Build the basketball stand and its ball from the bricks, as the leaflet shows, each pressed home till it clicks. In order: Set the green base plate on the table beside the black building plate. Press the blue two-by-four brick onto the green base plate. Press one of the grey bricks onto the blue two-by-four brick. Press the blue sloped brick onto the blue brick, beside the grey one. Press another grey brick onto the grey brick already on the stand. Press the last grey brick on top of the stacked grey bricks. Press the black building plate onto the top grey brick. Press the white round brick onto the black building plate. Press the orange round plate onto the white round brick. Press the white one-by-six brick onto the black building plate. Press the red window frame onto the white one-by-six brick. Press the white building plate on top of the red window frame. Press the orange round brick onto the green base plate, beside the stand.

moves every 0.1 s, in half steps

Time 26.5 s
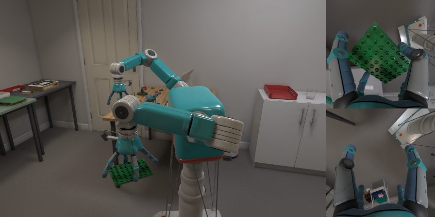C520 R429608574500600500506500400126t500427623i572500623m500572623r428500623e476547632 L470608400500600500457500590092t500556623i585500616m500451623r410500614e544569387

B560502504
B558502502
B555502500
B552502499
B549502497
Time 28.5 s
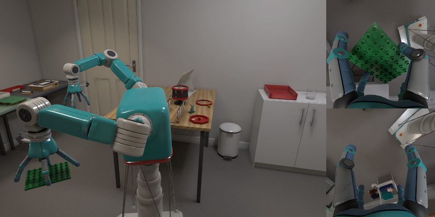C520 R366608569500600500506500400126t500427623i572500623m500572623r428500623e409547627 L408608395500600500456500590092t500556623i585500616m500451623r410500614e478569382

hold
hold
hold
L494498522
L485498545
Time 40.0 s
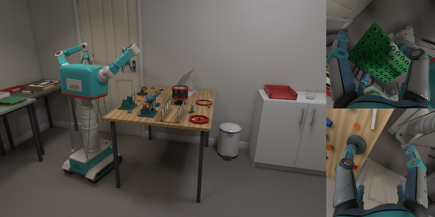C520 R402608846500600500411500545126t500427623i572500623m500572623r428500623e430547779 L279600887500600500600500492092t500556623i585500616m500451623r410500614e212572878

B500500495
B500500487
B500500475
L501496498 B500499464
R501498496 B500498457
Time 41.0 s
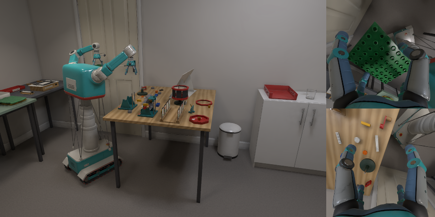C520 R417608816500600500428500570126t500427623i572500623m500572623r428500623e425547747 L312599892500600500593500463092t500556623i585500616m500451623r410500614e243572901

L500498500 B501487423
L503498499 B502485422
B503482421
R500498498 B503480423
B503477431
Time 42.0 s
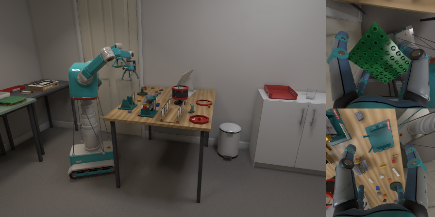C520 R423608753500600500479500598126t500427623i572500623m500572623r428500623e390547691 L377599875500600500557500418092t500556623i585500616m500451623r410500614e325572921

B500463464
R499498502 B499461469
B499459473
B499458478
R500496500 L498498501 B498457490
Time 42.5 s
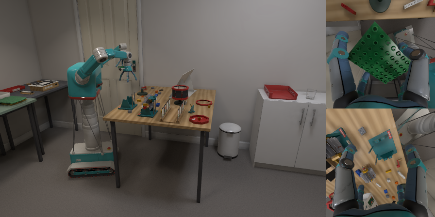C520 R421608741500600500491500600126t500427623i572500623m500572623r428500623e379547682 L390600867500600500547500412092t500556623i585500616m500451623r410500614e346572919

B498456501
L492496503 B499456495
B502456486
B506455481
B511454477
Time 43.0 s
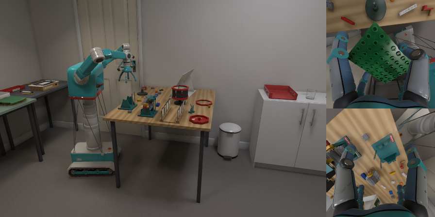C520 R420608732500600500500500600126t500427623i572500623m500572623r428500623e374547678 L401600860500600500539500408092t500556623i585500616m500451623r410500614e359572916

B515453470
L501498497 B518452462
R501500497 B521450454
B523449449
R501498497 B524447446
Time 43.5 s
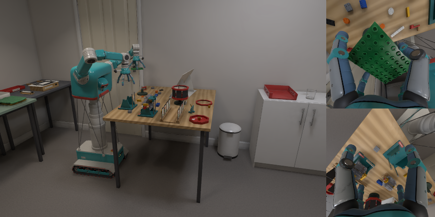C520 R420608708500600500523500597126t500427623i572500623m500572623r428500623e363547667 L431600837500600500516500401092t500556623i585500616m500451623r410500614e402572903

B525445445
B525442446
B524440449
B522438456
B521436464
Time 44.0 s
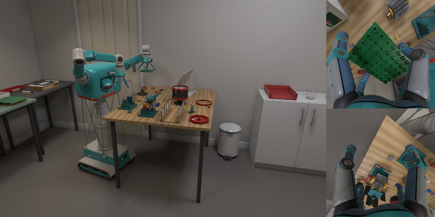C520 R412608683500600500548500588126t500427623i572500623m500572623r428500623e346547658 L458600804500600500489500401092t500556623i585500616m500451623r410500614e448572874

B521434472
B520432481
B517431492
R499498502 B513430504
R497496505 L494494506
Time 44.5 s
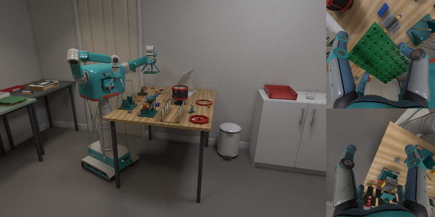C520 R408608672500600500558500581126t500427623i572500623m500572623r428500623e338547655 L468600788500600500478500402092t500556623i585500616m500451623r410500614e468572856

hold
hold
hold
L499498494
hold
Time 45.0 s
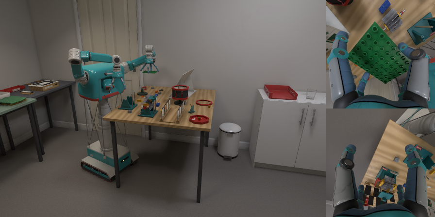C520 R408608673500600500557500582126t500427623i572500623m500572623r428500623e341547655 L466599790500600500479500402092t500556623i585500616m500451623r410500614e465572859

hold
hold
hold
hold
L510516521500492500500 B501501488
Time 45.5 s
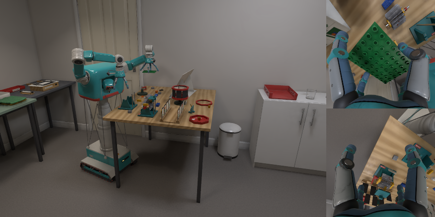C520 R414608677500600500552500585126t500427623i572500623m500572623r428500623e346547654 L465600796500600500485500401092t500556623i585500616m500451623r410500614e460572864

R494500491500502500500 L526534537500482500500
L538552562500474500500
R498494511 L540556590500464500500
R507496507500498500500 L544564598500462500500
R508500503 L546566594501462498500
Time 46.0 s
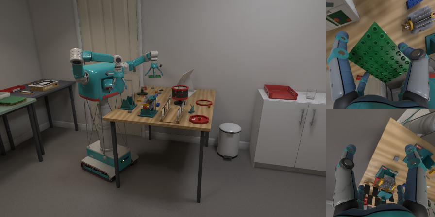C520 R413608675500600500554500584126t500427623i572500623m500572623r428500623e343547654 L477616814500600500513500401092t500556623i585500616m500451623r410500614e453576879

R501498503 L545564593501462498500
L543562592500462500500
L544562590500464500500
L547564586501464498500
R498498499 L548564584501464498500
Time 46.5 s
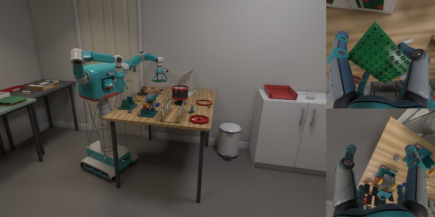C520 R414608675500600500553500585126t500427623i572500623m500572623r428500623e345547654 L490634839500600500547501412091t500556623i585500616m500451623r410500614e440574890

R496498499 L547564586500464500500
L546564587499464497500
L544564586499464497500
L544564586500464500500
L547564586500464500500
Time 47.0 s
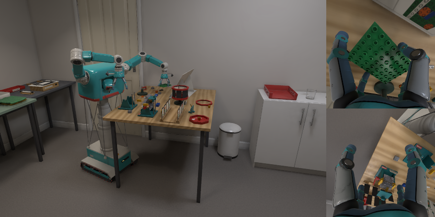C520 R413608675500600500553500585126t500427623i572500623m500572623r428500623e345547654 L503653862500600500574500433091t500556623i585500616m500451623r410500614e439576891

L547564586501464498500
L543564581501464498500
L528564556501468498500
L513560528500476500500
L503536509500488500500
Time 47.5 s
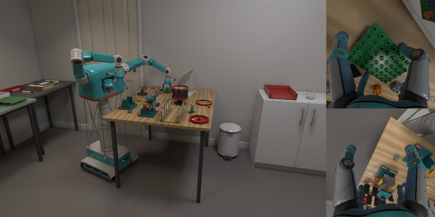C520 R413608675500600500553500585126t500427623i572500623m500572623r428500623e345547654 L511670877499600500590500457091t500556623i585500616m500451623r410500614e446585889

hold
L498496499501500498500
hold
L500496500
L499498502
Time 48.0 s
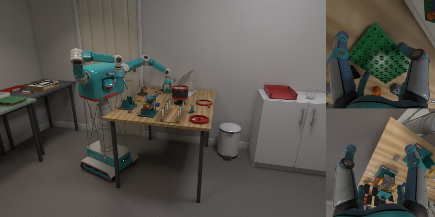C520 R413608675500600500553500585126t500427623i572500623m500572623r428500623e345547654 L511671877500600500590500457091t500556623i585500616m500451623r410500614e446586888

L497508501e506498494
L498516499
R498496499 L501516498
L499514502
L499506502
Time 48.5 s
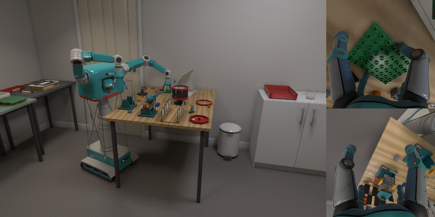C520 R413608675500600500553500585126t500427623i572500623m500572623r428500623e344547654 L511674877500600501590500457092t500556623i585500616m500451623r410500614e448587887

R499498502
hold
hold
L500500500t500496501i500500501m500505500
L500496500t500499500i500500501m500502500
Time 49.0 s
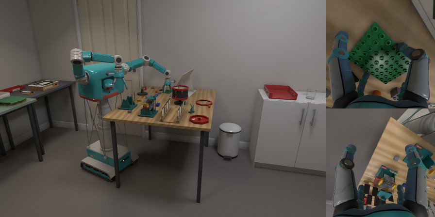C520 R413608675500600500553500585126t500427623i572500623m500572623r428500623e344547654 L511674877500600501590501457092t500557623i585500616m500451623r410500614e448587887

Lt500501500i499500500m500499500
Lt500502500i499500500m500498500
Lt500503500m500497500
Lt500504500m500496500
Lt500505500i506500496m500489500r497500498
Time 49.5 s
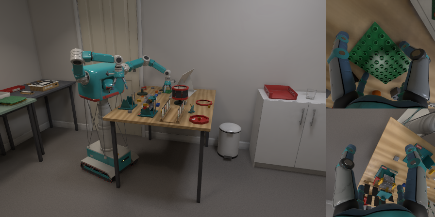C520 R413608675500600500553500585126t500427623i572500623m500572623r428500623e344547654 L511674877500600500590500457100t500561623i584500617m500448623r410500614e448587887

Lt500502500i507500495r496500496
Li507500495
Li505500497
Lt500499500i503500498r495500496
Li503500498
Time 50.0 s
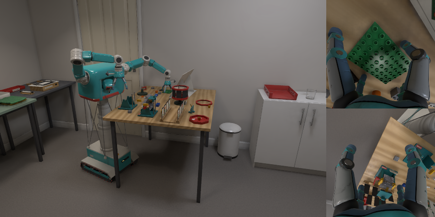C520 R413608675500600500553500585126t500427623i572500623m500572623r428500623e344547654 L511674877500600500590500457109t500561623i593500611m500439623r408500612e448587887

Li504500497
Lr497500497
L499484502
L497458501
L497454501r497500497
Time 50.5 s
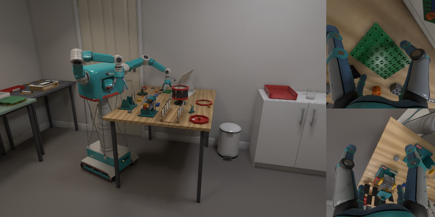C520 R413608675500600500553500585126t500427623i572500623m500572623r428500623e344547654 L511669877500600500590500457109t500561623i597500608m500439623r407500611e446585888

L497474501r497500497
hold
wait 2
Lt500501500i499500501r498500498
Lt500504500i493500505m500496500r503500502
Lt500508501i485500511m500492501r512500508
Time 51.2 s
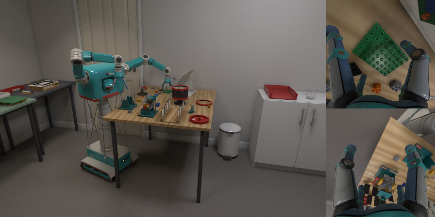C520 R413608675500600500553500585126t500427623i572500623m500572623r428500623e344547654 L511667877500600500590500457111t500562623i595500610m500438623r408500612e446584888

Li480500513m500490500r518500511
Lt500507500i482500510m500492500r516500508
Lt500504499r509500503
Lt500503499r502500500
hold
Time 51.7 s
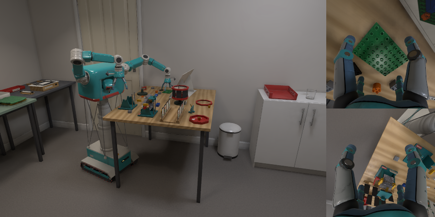C520 R413608675500600500553500585126t500427623i572500623m500572623r428500623e344547654 L511667877500600500590500457126t500572623i574500623m500427623r429500625e446584888

hold
L495482475500498500500t500491500i491500500m500509500r507500499
L489464447500496500500t500488500i487500500m500512499r512500499
L482448421500496500500t500489500i488500500m500511499
L479442405500496500500t500491499i489500499m500510499r510500499
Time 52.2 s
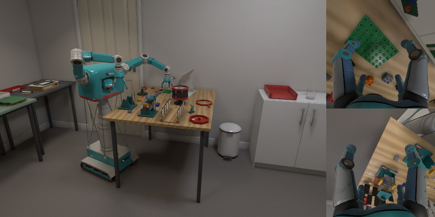C520 R413608675500600500553500585126t500427623i572500623m500572623r428500623e344547654 L509661867500600500591500459110t500562623i562500623m500438623r438500623e445581889

L478438399500494500500t500493500i488500500m500512500r512500500
L478436399i488500500m500512500r512500500
L478436399499496502500t500495500i494500500m500505500r506500500
L478438399499494502500t500494500i496500500m500505500r505500500
L478438399500494500500t500493500i498500500
